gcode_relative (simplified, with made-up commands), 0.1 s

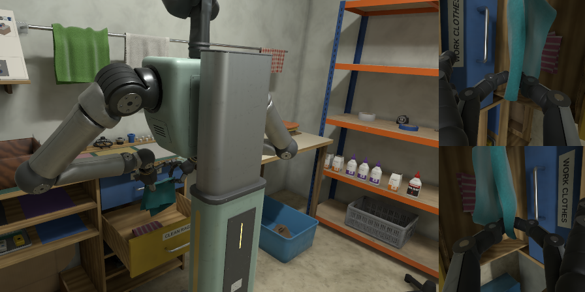R 397 -138 733, 55 32 -77, 81 -1 58, 0, tips 0 -11 144, 23 88 140, 0 7 145, -23 88 141. L 393 -19 732, 53 -37 -76, -82 0 -57, 1, tips 0 10 144, 23 -77 145, 0 -8 146, -23 -87 141. Base. Camera -668 562 1286, 70 -65 -29, -67 -74 6

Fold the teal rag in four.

T1 G91 G1 X-0.9 Y0.4 Z-6.3 A-0.2 B1.1 C0.1 S0.0
T2 G91 G1 X-0.6 Y0.4 Z-6.3 A-0.2 B1.2 C-0.1 S0.0
